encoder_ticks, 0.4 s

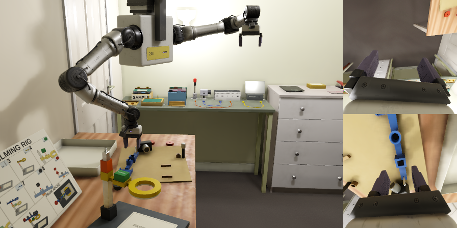R joints 2 67 -69 122 25 -59 130, 169 -327 100, 0 0 -100, -88 -47 0, 53. L joints 103 53 -87 101 -79 97 -26, 522 280 592, 4 -7 -100, -97 -25 -2, 94. Torso joints 736. Base. Camera 1199 -1383 691, -57 77 -28, 81 59 0
2076,2815,1259,3441,2334,1376,3525,53,3223,2646,1057,3195,1152,3153,1753,94,736,0,0,2048

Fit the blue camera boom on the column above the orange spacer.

2065,2778,1255,3371,2319,1410,3512,53,3223,2646,1057,3195,1152,3153,1753,94,736,0,0,2048
